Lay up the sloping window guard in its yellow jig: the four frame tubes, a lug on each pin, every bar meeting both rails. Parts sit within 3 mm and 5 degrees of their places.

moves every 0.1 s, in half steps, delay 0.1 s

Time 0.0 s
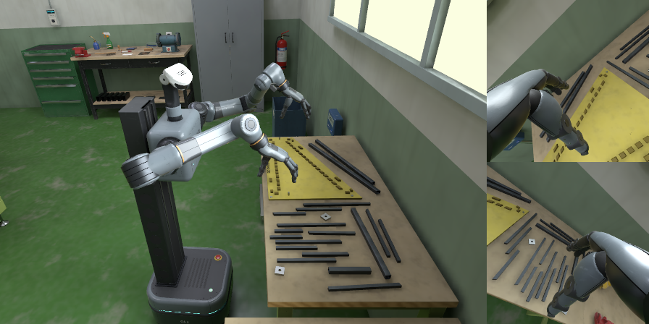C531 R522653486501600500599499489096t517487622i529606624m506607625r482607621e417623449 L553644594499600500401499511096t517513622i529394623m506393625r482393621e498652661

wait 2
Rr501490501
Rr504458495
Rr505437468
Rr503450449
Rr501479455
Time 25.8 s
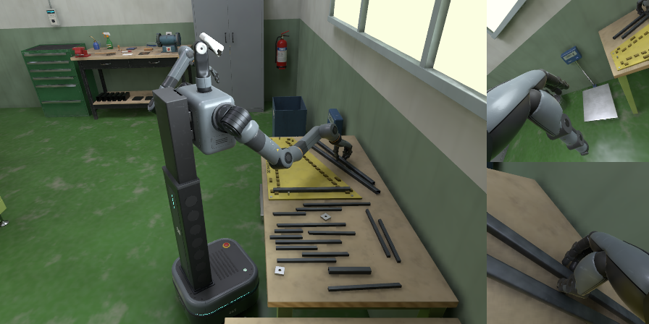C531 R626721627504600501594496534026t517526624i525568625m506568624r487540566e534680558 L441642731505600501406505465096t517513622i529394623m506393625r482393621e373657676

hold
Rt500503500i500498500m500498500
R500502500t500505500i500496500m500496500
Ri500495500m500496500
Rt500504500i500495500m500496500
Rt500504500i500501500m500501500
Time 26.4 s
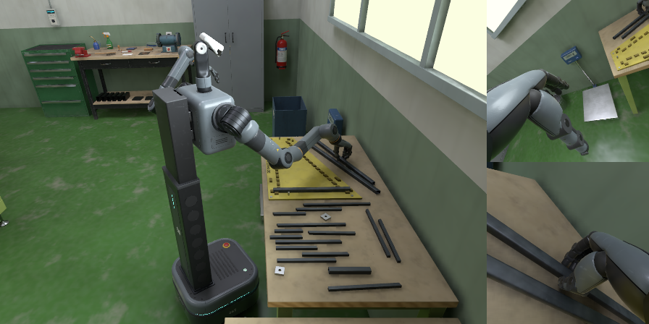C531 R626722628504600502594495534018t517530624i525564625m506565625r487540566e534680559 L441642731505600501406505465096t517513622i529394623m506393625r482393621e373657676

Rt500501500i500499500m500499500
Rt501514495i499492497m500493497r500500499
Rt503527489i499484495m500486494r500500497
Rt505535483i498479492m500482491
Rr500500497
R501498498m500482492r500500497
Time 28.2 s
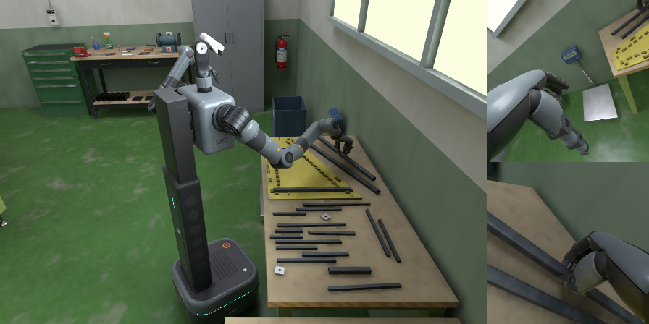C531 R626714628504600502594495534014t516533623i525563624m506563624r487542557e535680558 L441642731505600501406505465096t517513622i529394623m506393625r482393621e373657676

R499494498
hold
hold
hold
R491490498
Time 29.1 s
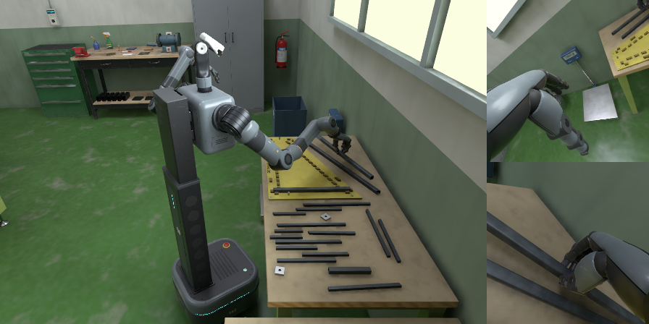C531 R619710627505600502595495532013t516533623i525563624m506563624r487542557e530684556 L441642731505600501406505465096t517513622i529394623m506393625r482393621e373657676

R382486500499514502500e446542477
R373492498499514502500e455532464
R373496498499514502500e453528469
R373500496499514502500e454526473
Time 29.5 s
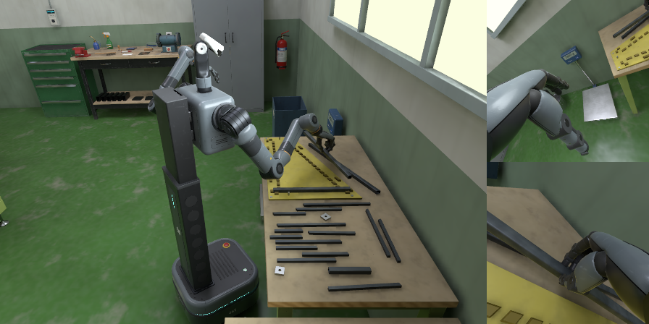C531 R594708627505600501597495523013t516533623i525563624m506563624r487542557e519692549 L441641731505600501407505465096t517513622i529394623m506393625r482393621e373657676

R371500497499516504500e460520475
R371498499499516504500e459518484
R371498499499514502500e464514489
R371498499497514503500e467512492
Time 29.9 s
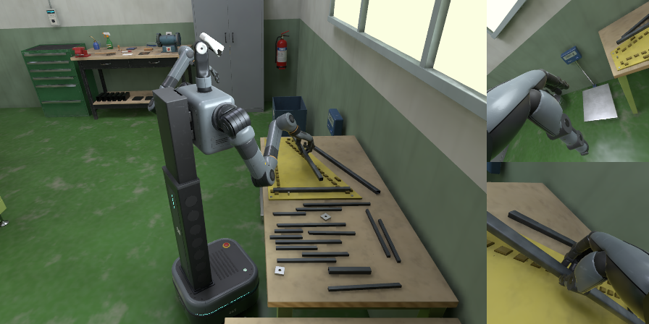C531 R567708626503600501599496511013t516533623i525563624m506563624r487542557e510696544 L441642731505600501406505465096t517513622i529394623m506393625r482393621e373657676

R373498498497514503500e461512502
R380500499499514502500e453514508
R392502499499512502500
R417504499499510502500e447510512
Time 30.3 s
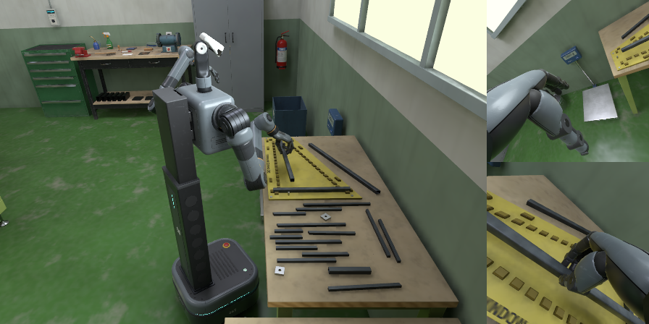C531 R541708626503600500600497501013t516533623i525563624m506563624r487542557e500699545 L441642731505600501406505465096t517513622i529394623m506393625r482393621e373657676

R446506500499506502500
R471508501
R490504501
hold
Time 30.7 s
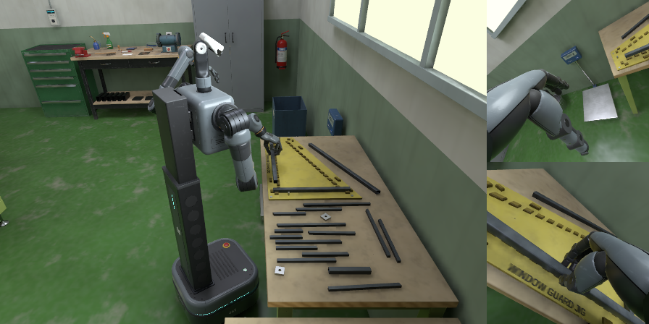C531 R531710626502600499600498497013t516533623i525563624m506563624r487542557e495699545 L441642731505600501406505465096t517513622i529394623m506393625r482393621e373657676

hold
hold
R498498501
hold
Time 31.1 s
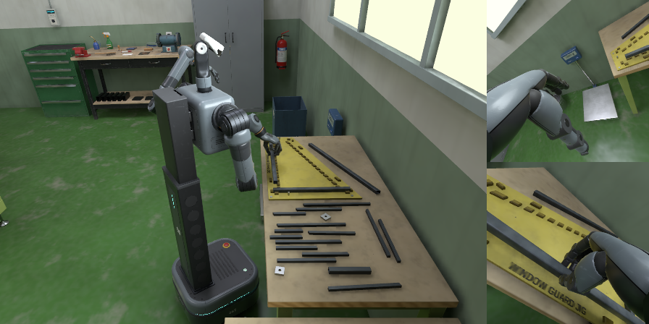C531 R530710626502600499600498497013t516533623i525563624m506563624r487542557e495699545 L441642731505600501406505465096t517513622i529394623m506393625r482393621e373657676

hold
R500500500
hold
R500498500
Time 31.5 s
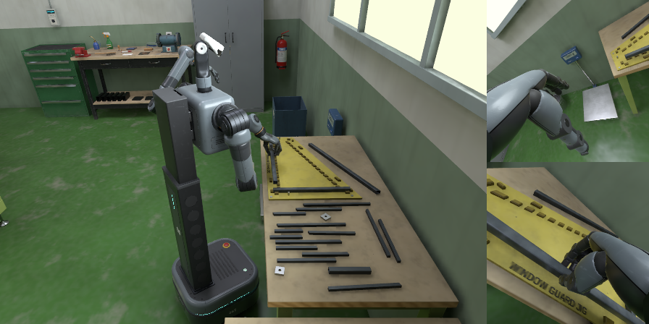C531 R530711626502600499600498497013t516533623i525563624m506563624r487542557e495699545 L441642731505600501406505465096t517513622i529394623m506393625r482393621e373657676

R500496500500502500500
hold
R500500500
R502508501501500502500
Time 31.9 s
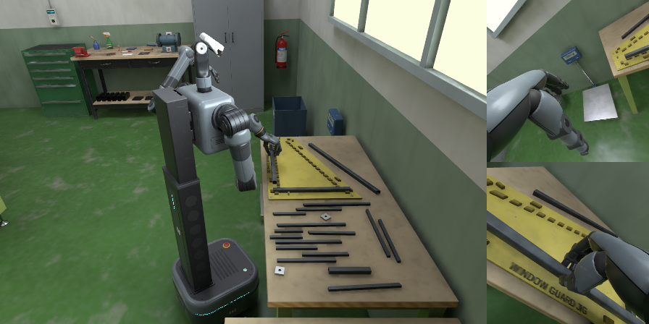C531 R530711626502600499600498497013t516533623i525563624m506563624r487542557e495699546 L441642731505600501406505465096t517513622i529394623m506393625r482393621e373657676

R502512501
R500510500
R500510500
R500512500500502500500
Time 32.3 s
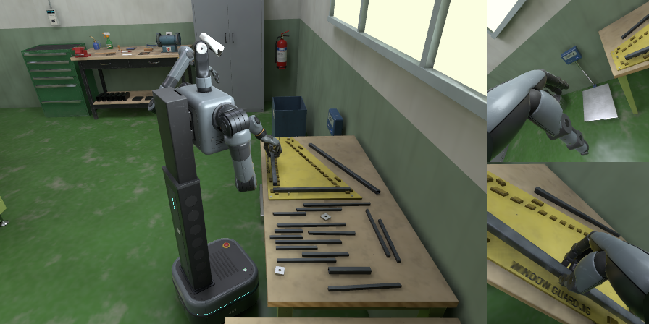C531 R531714626501600499600499497013t516533623i525563624m506563624r487542557e494700545 L441642731505600501406505465096t517513622i529394623m506393625r482393621e373657676

R499512498
R499510496
R498510494
R500508494
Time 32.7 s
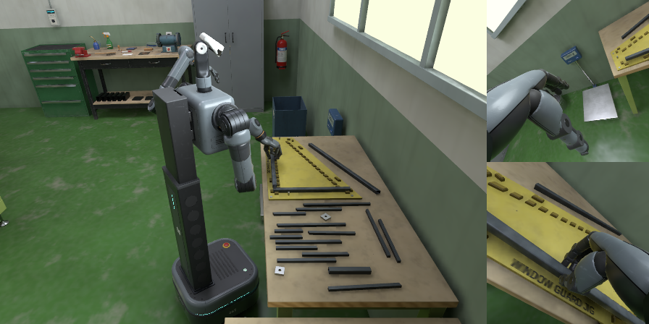C531 R531717626500600499600499496013t516533623i525563624m506563624r487542557e493700543 L441642731505600501406505465096t517513622i529394623m506393625r482393621e373657676

R500506494
R500504494
R498502494
hold
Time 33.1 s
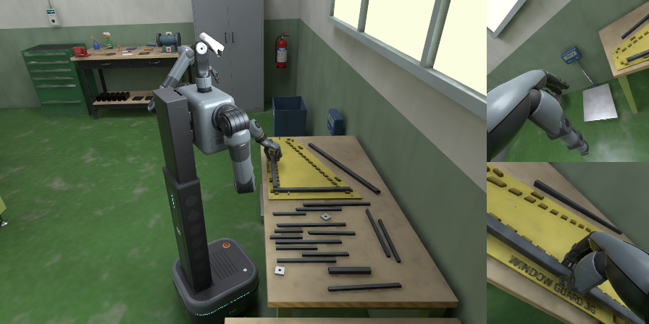C531 R531718624500600499600499496013t516533623i525563624m506563624r487542557e493700541 L441642731505600501406505465096t517513622i529394623m506393625r482393621e373657676

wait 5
R499496498
hold
hold
hold
R498500501t503518494i499490497m500491496
Rt500501500i500499500m500499500
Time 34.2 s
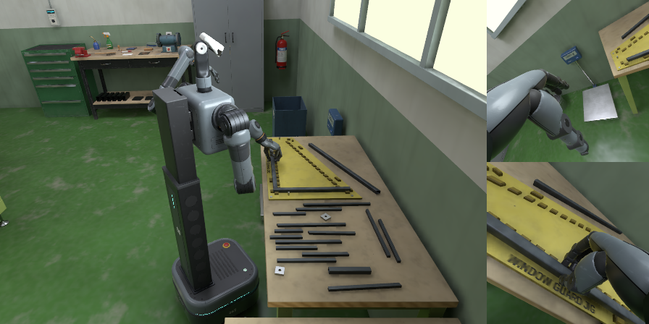C531 R531719624501600499600499496014t516533623i525563624m506564624r487542557e493700541 L441642731505600501406505465096t517513622i529394623m506393625r482393621e373657676

Rt500499500i500501500m500501500
R500492500t500499500i500501500m500501500
R500482500t500499499i500502499m500502499
R502474499t500498500i500502500m500502500
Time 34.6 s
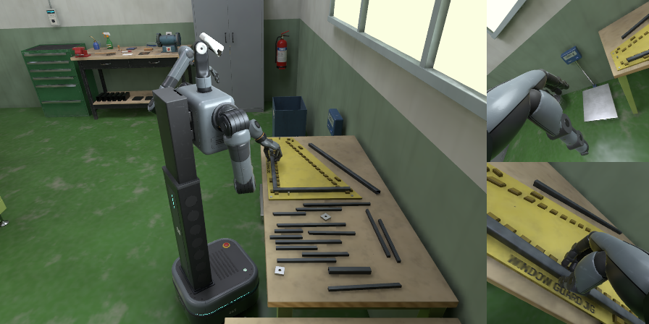C531 R531717624501600499600499496018t516531623i525565624m506565624r487542557e493700542 L441641731505600501406505465096t517513622i529394623m506393625r482393621e373657676

R510464497500498500500t500495500i500503500m500503500r500499502
R526460495500496500500m500501500r500499505
R556468492500492500500m500501500r500498506e535494501
R584482488500488500500r500499506e546492488
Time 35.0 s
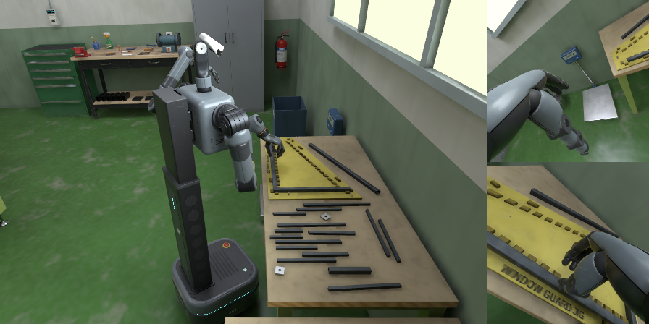C531 R537709623501600499600499499025t516526623i525568624m506568624r487541561e497699543 L440642731505600501407505465096t517513622i529394623m506393625r482393621e373657676

R610492485500484500500r500500505e553490480
R627498481501480498500e555486475
R632500482501480498500r500500502e555482473
R632500482501482498500e556480479
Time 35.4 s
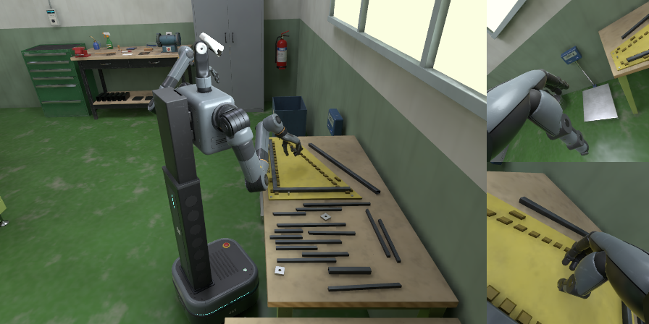C531 R563708620501600499599499513026t516526623i525568625m506568624r487540566e509696539 L441641731505600501407505465096t517513622i529394623m506393625r482393621e373657676

R632500482501482496500e557476481 L500500500
R634500481503480495500e558474483
R636500481503480497500e559468487
R634502481501480498500
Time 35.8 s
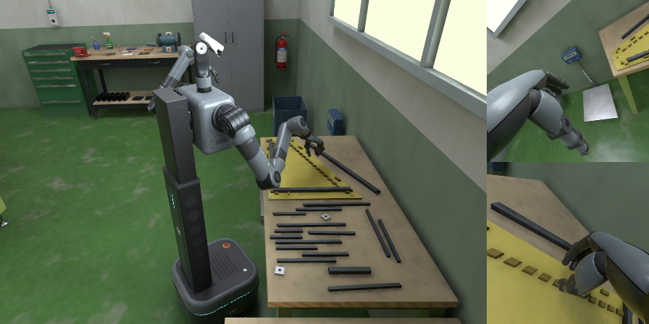C531 R592708616502600501596498527026t516526623i525568625m506568624r487540567e522690536 L441642731505600501407505465096t517513622i529394623m506393625r482393621e373657676

R626506483501482496500
R614514484501484496500 L498500501
R584520488501488498500
R555524490501492498500
